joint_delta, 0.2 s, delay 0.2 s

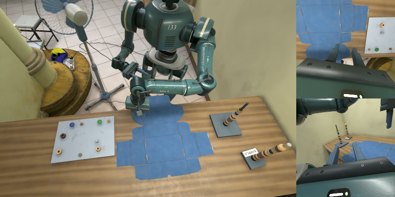R joints -12 15 -9 129 -87 67 -65, 302 -15 243, 12 99 0, 99 -12 1, 42. L joints 84 20 -79 80 74 -96 -102, 545 78 243, 14 5 -99, 33 -94 0, 41. Torso joints 464. Base. Camera 854 273 967, -49 -23 -84, -44 90 1

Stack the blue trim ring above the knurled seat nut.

R499500499501499500500500 L500502500504500500501500 B529449370
